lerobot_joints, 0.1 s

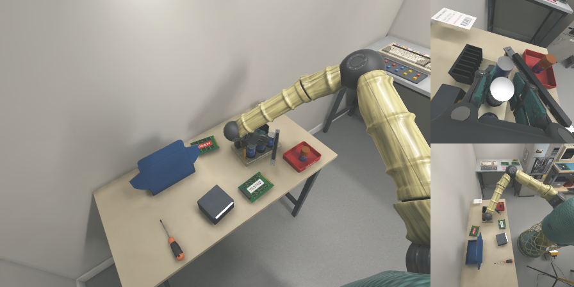R joints 114 35 37 98 85 93 155, 740 -416 116, -13 -73 -67, -99 17 0, 38. Torso joints 722. Base. Camera 290 169 970, 53 -35 -77, -63 -77 -9
{"j1.pos": 113.5, "j2.pos": 34.7, "j3.pos": 36.8, "j4.pos": 97.5, "j5.pos": 84.7, "j6.pos": 92.8, "j7.pos": 154.8, "grip.pos": 34, "t1.pos": 722.3, "forward.pos": 0.0, "left.pos": 0.0, "turn_left.pos": 0.0}

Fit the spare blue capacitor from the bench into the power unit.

{"j1.pos": 113.3, "j2.pos": 34.7, "j3.pos": 36.8, "j4.pos": 97.4, "j5.pos": 84.6, "j6.pos": 92.6, "j7.pos": 154.9, "grip.pos": 26, "t1.pos": 722.4, "forward.pos": 0.1, "left.pos": 0.0, "turn_left.pos": 0.0}
